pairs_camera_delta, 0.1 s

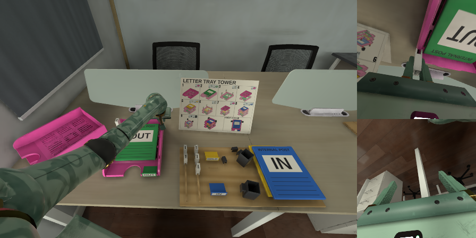R 345 550 408, 14 39 91, -94 -22 24, 110. L -94 4 809, 0 33 94, -100 2 -1, 15. Base. Head 20 44. Camera 1404, 0 -72 -69

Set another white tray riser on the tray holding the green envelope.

R: position x=+0 y=+0 z=+0 | L: position x=+0 y=+1 z=+1 grip=-15 | head pan=-0.1 tilt=+0.1
